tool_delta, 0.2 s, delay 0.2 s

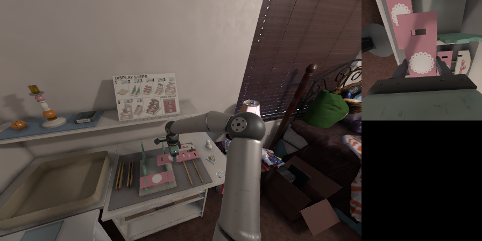R -48 578 530, -2 100 2, -27 -2 96, 69. Camera 743, 0 51 86, 100 0 0

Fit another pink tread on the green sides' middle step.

R596508521502499500490
